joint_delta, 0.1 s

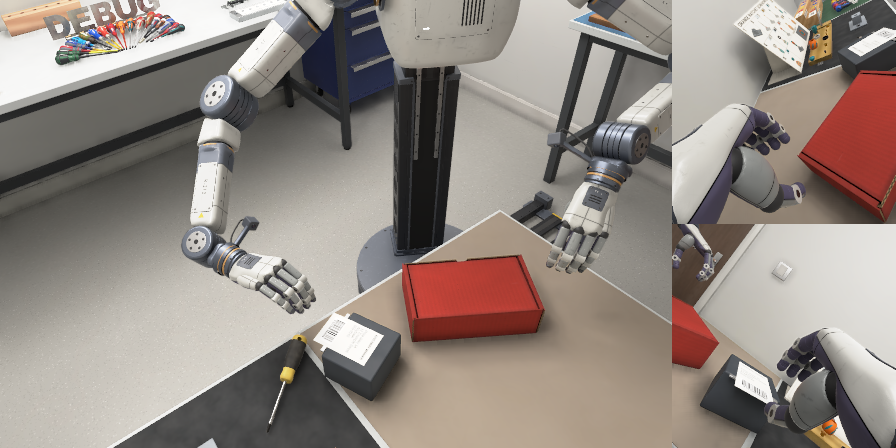R joints 21 52 -38 56 -17 62 62, 555 -357 119, 44 60 -67, 39 54 74, 39, tips 15 19 124, 21 74 125, 4 74 125, -13 75 121, -28 77 109. L joints 46 52 -70 109 43 -36 34, 532 123 162, 10 -23 -97, -83 52 -21, 50, tips 15 -14 124, 21 -80 126, 4 -80 125, -13 -79 122, -27 -82 109. Torso joints 716. Base. Camera 1159 -273 864, -74 -1 -68, 6 100 -7

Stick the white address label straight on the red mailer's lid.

R526454485448483506485499t500502500i500498500m500498500r500497500l500498500 L501499499497502501498501t500500500i500500500m500500500r500500500l500500500 B500500500
